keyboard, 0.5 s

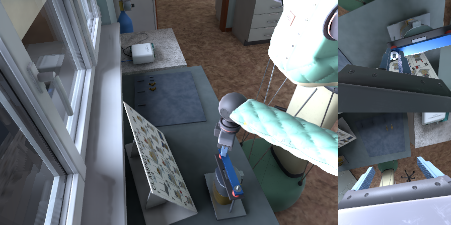R -36 272 1174, 0 100 0, -16 0 99, 110. L 171 686 511, 0 100 0, -37 0 -93, 20. Camera 882, -3 69 72, 100 4 0

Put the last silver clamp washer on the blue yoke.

L> d1 z15
